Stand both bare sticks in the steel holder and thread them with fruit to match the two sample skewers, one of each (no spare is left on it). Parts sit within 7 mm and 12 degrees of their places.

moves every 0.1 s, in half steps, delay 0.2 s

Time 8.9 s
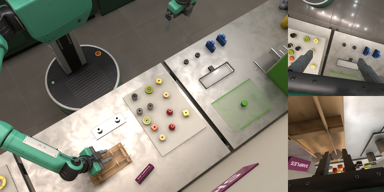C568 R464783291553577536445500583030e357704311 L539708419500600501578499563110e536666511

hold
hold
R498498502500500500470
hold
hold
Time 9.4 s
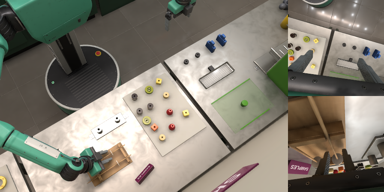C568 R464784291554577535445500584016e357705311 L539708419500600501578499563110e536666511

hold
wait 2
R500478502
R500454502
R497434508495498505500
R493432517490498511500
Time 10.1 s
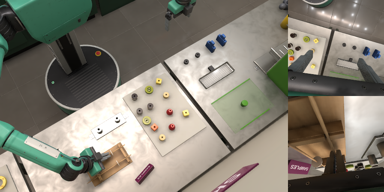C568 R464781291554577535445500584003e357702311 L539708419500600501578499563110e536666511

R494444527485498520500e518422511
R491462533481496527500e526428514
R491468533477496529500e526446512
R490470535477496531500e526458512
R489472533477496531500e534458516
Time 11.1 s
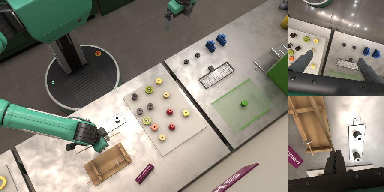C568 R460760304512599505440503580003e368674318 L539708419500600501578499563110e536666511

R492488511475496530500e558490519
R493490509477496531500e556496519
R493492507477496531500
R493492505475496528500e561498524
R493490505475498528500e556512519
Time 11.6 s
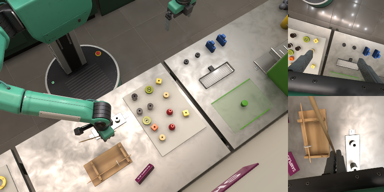C568 R459757308483597483437503577003e382669324 L539708419500600501578499563110e535666511

R493492505477498529500e559510524
R495490505477496531500e564502532
R495488507477496531500
R495488507477496529500
R495490507477496529500
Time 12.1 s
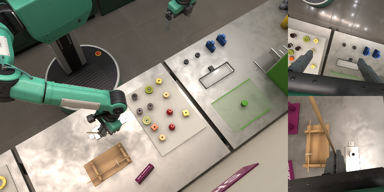C568 R458755309459582461433502575003e397669331 L539708419500600501578499563110e535666511

R495490503482498523500
R495492503487498516500
hold
R498498502498500502500
hold
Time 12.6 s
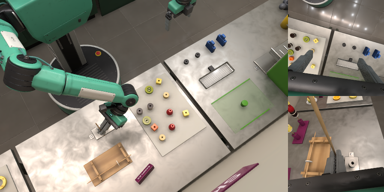C568 R457753311444564448431500573003e407670338 L539708419500600501578500563110e535666511

hold
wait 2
R496500499
R494500499
R494500499
hold
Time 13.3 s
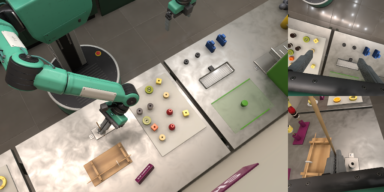C568 R457753310444564448431500573003e407670338 L539708419500600501578500563110e535666511

hold
R486500514
R475502528
R465502539
R463506541
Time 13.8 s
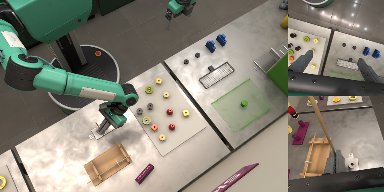C568 R455754313444564447431500573003e406669337 L539708419500600501578500563110e535666511

R473514528
R488520512
R495522503
R498522502
R498524500
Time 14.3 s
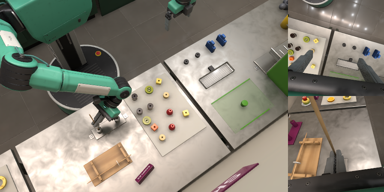C568 R450757319444564448432500573003e404669336 L539708419500600501578500563110e535666511

R498528500
R496528501
R496524499
R498514500
hold
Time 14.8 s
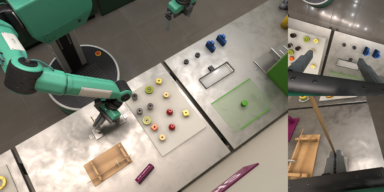C568 R450765319444564448432500573003e406673336 L539708419500600501578500563110e535666511

hold
hold
R498500502500500498527
hold
hold
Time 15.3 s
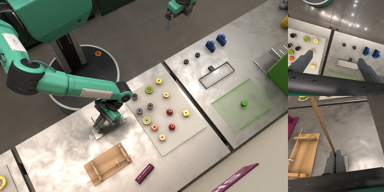C568 R450766319444564447432500573023e407674336 L539708419500600501578500563110e535666511

hold
R505494507
R519488519
R529486523503500496500
R532488517507500491500
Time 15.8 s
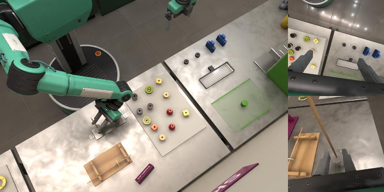C568 R452765321444564448432500573030e408674337 L539708419500600501578499563110e535666511

R526496500513502484500
R522504479518504477500
R518510466523504471500
R518510462523502469500e455510464
R520510465523502469500
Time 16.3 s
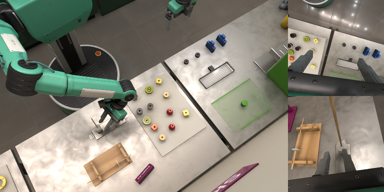C568 R460765319455579459433501575030e403675332 L539708419500600501578500563110e535666511

R521508467523504469500
R520510465523504469500
R516510464523502469500
R514508464523502469500
R512508465525504470500
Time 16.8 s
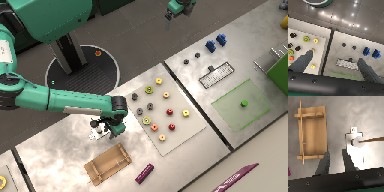C568 R466768308482597481436503577030e390679323 L539708419500600501578500563110e535666511

R512508463523504469500
R510508463523502469500
R506508460523504469500
R502508460523504469500
R500508462523504469500
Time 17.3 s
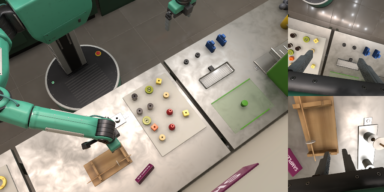C568 R469770299507600502440503580030e376690316 L539708419500600501578500563110e535666511

R500506462523504469500
R498506461523504469500
R498506459523502469500
R500506462523502469500
R500506462523504471500
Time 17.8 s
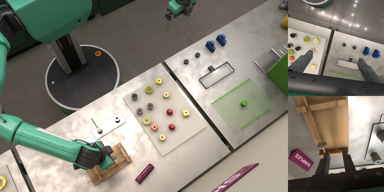C568 R470772288535591523443502582030e365704312 L539708419500600501578500563110e535666511

R499504465520504475500
R498500475515502480500
R498498488508502487500
R499498496
hold
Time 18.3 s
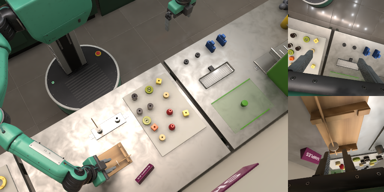C568 R470774280554577535445500584030e363715312 L539708419500600501578499563110e535666511

R500498502500500500500
hold
hold
hold
hold
R499498504
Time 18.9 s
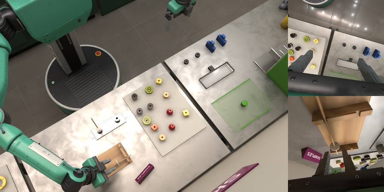C568 R470774280554577535445500584030e363715312 L539708419500600501578499563110e535666511

hold
hold
hold
R502510500
R508526499
R508536501
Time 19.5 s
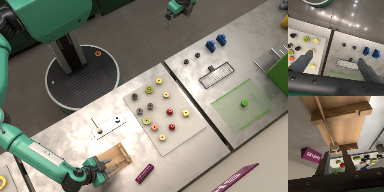C568 R471774280554577535445500584030e364715312 L539708419500600501578499563110e535666511

R504536501500498500500
R500530502
R498520502
R498508502
hold
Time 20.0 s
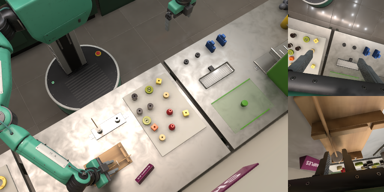C568 R472783280553577536445500583030e368720313 L539708419500600501578499563110e535666511

hold
R498498502500500500470
hold
hold
hold
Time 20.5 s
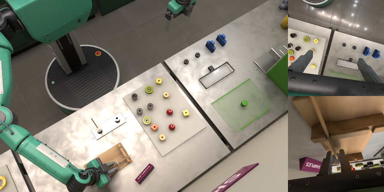C568 R472784280553577536445500583003e368721313 L539708419500600501578499563110e535666511

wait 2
R498478502 L498498502500544500460
R499454504 L498498502500590500460e507510493
R501434516495500505500 L498498502500608500460
R503428533490500513500 L498498502500608500464e507512493
R508442554483498520500 L498498502500606500500
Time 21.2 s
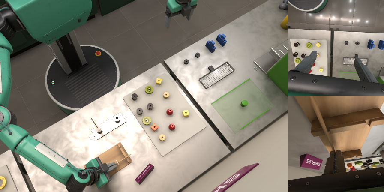C568 R472776281552578535445500583003e366715312 L539708419500600501599500515063e537668511

R511460571479496527500 L498498502500606500500e507514493
R512470577477496529500 L498500502500608500500
R510470575477496529500e543426513 L498500502498608500500e505510493
R509472570477496531500 L498498502498608500500
R508472564477496531500 L498496502500606500500e505508493
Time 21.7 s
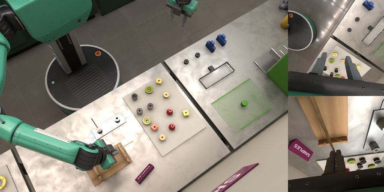C568 R475765297534592521443502582003e369696313 L539708419500600501572501431045e538672510

R507476558477496531500 L498498500500606500500
R505480547477496529500 L498500500500606500500e505510493
R502484539477496529500 L498498502500608500500
R501484535477498531500 L496496501500608500500e503506492
R500486526477498531500 L496498499498608500500
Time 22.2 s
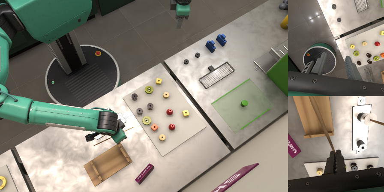C568 R477759312506600500439504579003e384680321 L539708419500600501480501402045e540675509

R499490520477496529500 L496498499498600500500
R497492516475496530500 L496498499500562500500
R498492514475496530500 L496498499500522500500
R498492514477496531500
R498490514477496529500
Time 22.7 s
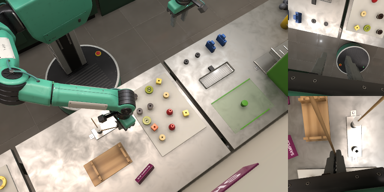C568 R478757319475594475435503576003e402674332 L539708419500600501416500445045e540677508

R498488514477496529500
R500488514475498530500
R500488514475498530500
R500490514478496527500
R498492512482496521500
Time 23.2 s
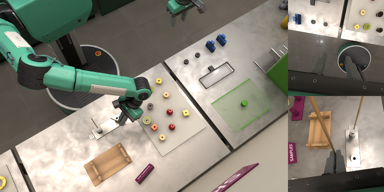C568 R478754322452575455433501574003e418675345 L539708419500600501416500445045e540677508

R497494508487498516500
hold
R498496502
hold
hold
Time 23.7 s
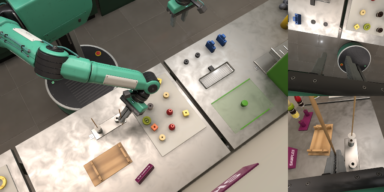C568 R478753324444564448431500573003e424677351 L539708419500600501417500445045e540677508

hold
hold
L496496501
hold
L494496501
L496496501
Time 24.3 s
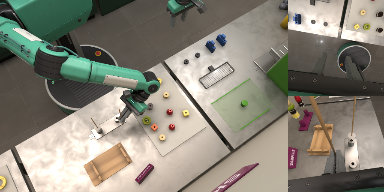C568 R478753324444564448431500573003e424677351 L539708419500600501417500445045e540677508

hold
hold
R486500514
R471502528
R461502538
R461506540
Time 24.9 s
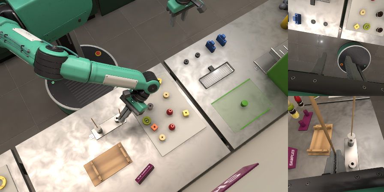C568 R477753326444564447431500573003e422675350 L539708419500600501417500445045e540677508

R473514528
R488520512
R495522503
R496522501
R496524501
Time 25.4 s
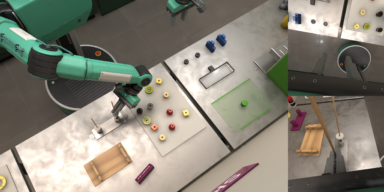C568 R470758333444564448431500573003e421674349 L538708419500600501417500445045e540677508

R496528501
R498528500
R498524500
R496514501
R496504501
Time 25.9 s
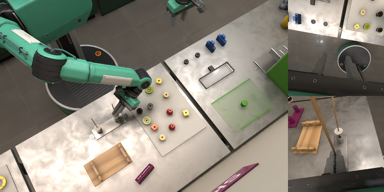C568 R470765333444564448432500573003e423679348 L538708419500600501417500445045e540677508

hold
hold
R498500500500500500527
hold
hold
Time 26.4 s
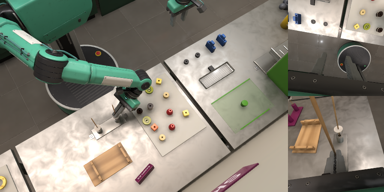C568 R470766333444564447431500573008e423680348 L538708419500600501417500445045e540677508

hold
R497496504
R510490514
R525486522 L494500499
R536484516502500498500 L488510488496500497500e501498496
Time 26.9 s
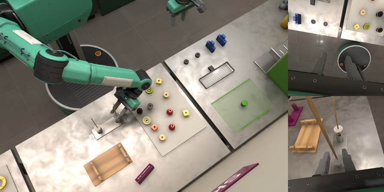C568 R471765334444564447431500573030e424680349 L538708419500600501417500445045e540677508

R541486496505500497500 L480524474493500495500e501498492
R539490460507500491500 L466542456487500490500e504504485
R530494426510500487500 L455556440484500487500e508510475
R513494407513500484500 L450562433480500487500e507508469
R493494402515500482500 L448564433480500489496
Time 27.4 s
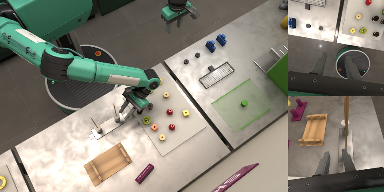C568 R482762328448570452432500573030e426683350 L532717410506599492417501445045e541678505

R473492403515500482500 L448564433480500489500
R458494408515498484500e434506433 L448564433480500487500
R445494414515498484500e422502431 L450562433480500487500
R436494417515500484500e419498436 L450564433478500486500
R436490421513500484500 L450564433478500486500
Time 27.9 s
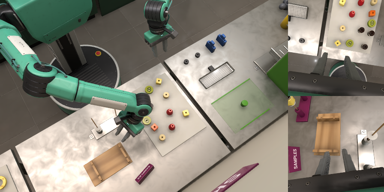C568 R473761300461585464431500573030e409683334 L518737390519594472417501445041e543680492

R436492421512500486500 L450564435480500487500
R437494423512500486500 L450562435480500487500
R441494426512500486500 L450564433480502487500
R453494442510500489500 L450564433480502487500e487534405
R466496460507500493500 L452562436480500487500e481534404
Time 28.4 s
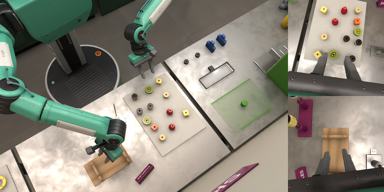C568 R459760281472592473431500573030e387682321 L505753373529585457416500445041e543686471

R482496483505500497500 L451560438480500487500e477544405
R494496497 L455558440480500487500
L465546452483500489500
L475530468489500494500
L486512486
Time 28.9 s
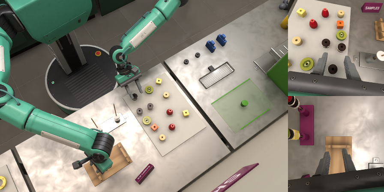C568 R454759275475594477431500573030e382683319 L493769356538573443417500445041e537697447

hold
hold
hold
hold
hold
L502500502
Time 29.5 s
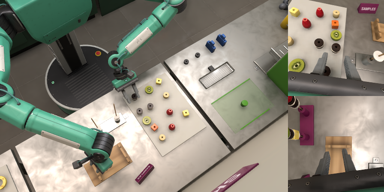C568 R454759275475594477431500573030e383683319 L491771354538571441416500445041e536699444

hold
hold
L500498502
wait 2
L503506492
L511518483
L519534471
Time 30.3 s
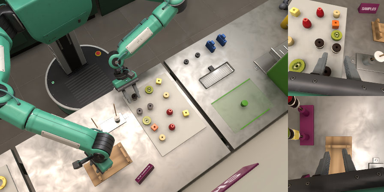C568 R454759275475594477431500573030e383683319 L492771354538571441416500445041e536700444

L525544459
L524542463
L519534473498500498497
L511520482498500498496
L506512491
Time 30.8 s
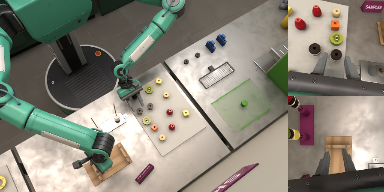C568 R454759275475594477431500573030e383683319 L498782345539571441417500445041e534706441

L505504497500500500497
hold
hold
hold
hold
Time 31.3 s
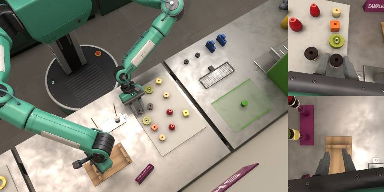C568 R454759275475594477431500573030e382683319 L499784343539571441417500445034e534708440

hold
L498498502500500500497
L498498502500500500496
hold
L500498502500500500497
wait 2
L500488502
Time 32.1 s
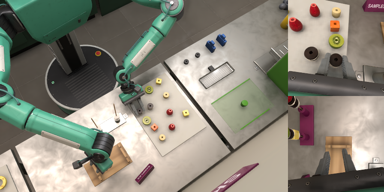C568 R454759275475594477431500573030e382683319 L499784343539571441417500445028e534707440

L498470502
L489446504
L476424508
L461412514e493446495
L447416516e486448486
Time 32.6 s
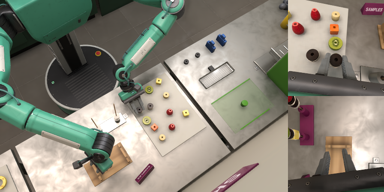C568 R454759275475594477431500573030e382683319 L498776344539571441417500445028e534701441

L435420514e485454481
L430422509e476456472
L427424501
L427428490
L424430482
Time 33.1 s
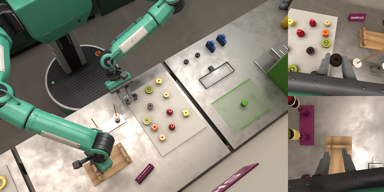C568 R454759275475594477431500573030e383683319 L482754346539571441416500445028e528688435

L423434474
L424436466
L425440460
L426444456
L426448456
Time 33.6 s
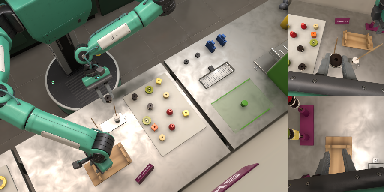C568 R454759275475594477431500573030e383683319 L460734338539571441417501445028e514678421

L437454462
L454464472e456484473
L476478486e476490486
L490488496e493498495
Le500506498
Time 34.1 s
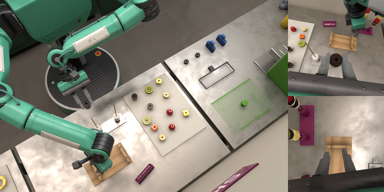C568 R454759275475594477431500573030e383683319 L445724329539571442417501445028e500673412

hold
hold
L508500487
L519504469
R500498502 L528508454
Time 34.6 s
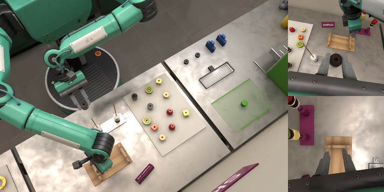C568 R454759275475594477431500573030e383683319 L445724328539571441416500445028e500673411

L530508452
L521514469
L510520489
L502520500
L500524502e501512496
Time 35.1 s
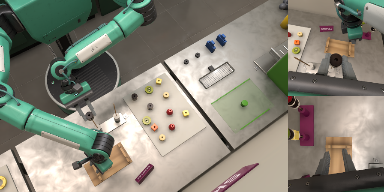C568 R454759275475594477431500573030e382683319 L451728317539571442417501445028e500678410

L499542504e501520494
L501562504e505534493
L501574504e504542490
L499582504e502550488
L499584504e500550488
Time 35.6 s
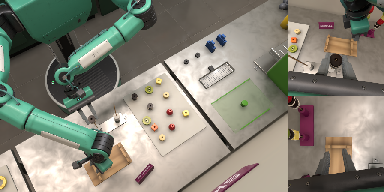C568 R454759275475594477431500573030e383683319 L451740317539571441416500445028e500684408

L499582504e500550490
L499576504e496548489
L499566504e495542491
L500544502e499530496
L500528502e498516498
